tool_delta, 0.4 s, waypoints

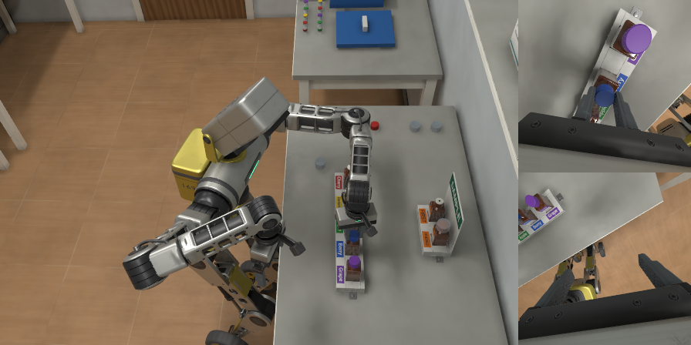R -59 1144 674, 0 100 0, -38 0 -93, 110. L 183 1355 882, 0 100 0, -99 0 -14, 31. Base. Camera 1469, -6 76 64, 100 8 0

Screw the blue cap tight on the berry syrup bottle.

R500500500 L500500500501501500519
